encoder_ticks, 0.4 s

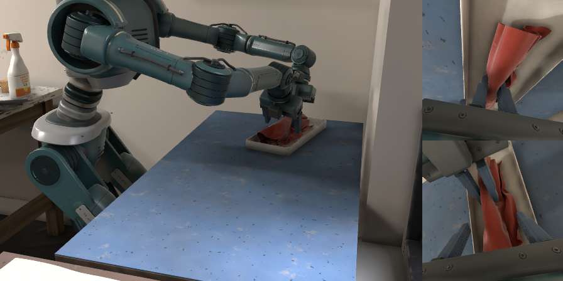R joints 74 14 -87 78 -93 51 -4, 507 101 50, 9 59 -80, 91 -38 -17, 88. L joints 72 35 -79 71 100 -81 -80, 528 158 37, -15 -39 -91, 93 -37 0, 18. Torso joints 317. Base. Camera 502 -1342 475, -13 94 -32, 99 15 1
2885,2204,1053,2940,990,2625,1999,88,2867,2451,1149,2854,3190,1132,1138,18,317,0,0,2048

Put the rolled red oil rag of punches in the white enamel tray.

2885,2195,1083,2889,1102,2722,1949,88,2868,2451,1149,2855,3191,1132,1138,9,317,0,0,2048
